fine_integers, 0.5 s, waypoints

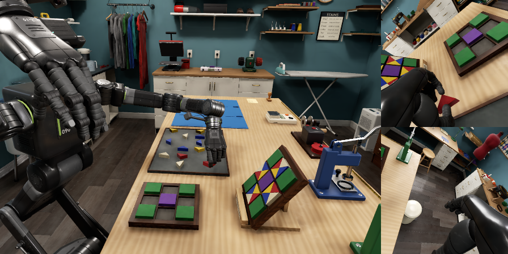R 556 -397 418, 0 0 -100, 100 0 0, 96, tips 15 -12 123, 21 106 124, 4 106 125, -13 107 122, -28 104 102. L 584 161 60, 2 -4 -100, -43 90 -5, 11, tips 17 -28 107, 17 -65 108, 6 -44 68, -10 -41 61, -21 -40 55. Camera 854 -631 540, -38 85 -36, 91 41 2
55586,-39716,41801,22219,22195,24,9600,1495,-1202,12307,2111,10563,12425,395,10632,12533,-1254,10667,12163,-2815,10435,10224,58441,16127,6029,-6901,30498,-685,1130,1742,-2785,10651,1745,-6458,10813,631,-4373,6846,-990,-4112,6112,-2130,-4010,5534

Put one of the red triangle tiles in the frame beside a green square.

55616,-39799,41723,22232,22204,32,9600,1492,-1200,12307,2112,10562,12425,393,10631,12533,-1256,10666,12164,-2816,10434,10224,57417,2445,6226,-6231,30683,-611,841,1704,-2949,10509,1764,-6077,10659,629,-4373,6836,-999,-4127,6099,-2094,-4010,5523
